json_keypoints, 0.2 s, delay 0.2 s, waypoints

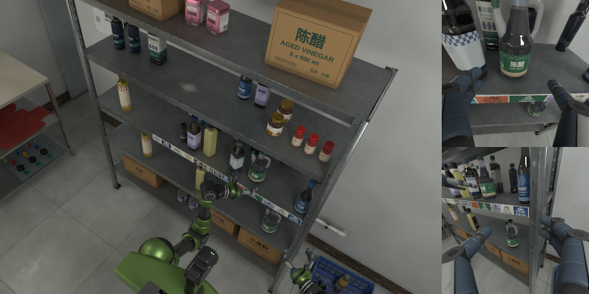R 501 -244 978, 85 52 -8, 52 -85 0, 78, tips 0 -48 145, 12 47 147, -12 47 146. L 655 133 1041, 93 -9 -34, -10 -99 -1, 110, tips 0 64 146, 12 -63 147, -12 -63 146. Base. Camera -338 -241 2442, 59 32 -74, 55 -83 8
{"right": {"points": [399.1, -306.5, 988.4, 475.5, -202.2, 978.1, 526.8, -286.1, 978.4], "thumb": [0.0, -48.3, 144.9], "index": [11.5, 47.2, 146.8], "middle": [-11.5, 47.0, 146.4]}, "left": {"points": [542.9, 144.5, 1082.1, 648.4, 68.6, 1040.3, 661.6, 198.1, 1041.4], "thumb": [0.0, 64.2, 145.6], "index": [11.5, -63.1, 146.7], "middle": [-11.5, -63.0, 146.5]}, "base": [0.0, 0.0, 0.000]}

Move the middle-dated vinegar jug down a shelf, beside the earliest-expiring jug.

{"right": {"points": [399.6, -306.6, 988.1, 475.9, -202.2, 977.8, 527.4, -286.4, 978.0], "thumb": [0.0, -47.8, 144.9], "index": [11.5, 48.6, 146.7], "middle": [-11.5, 48.2, 146.4]}, "left": {"points": [584.4, 136.0, 1082.1, 689.9, 59.9, 1040.3, 703.2, 189.7, 1041.4], "thumb": [0.0, 64.7, 145.5], "index": [11.5, -63.4, 146.6], "middle": [-11.5, -63.4, 146.4]}, "base": [0.1, -0.1, 0.000]}
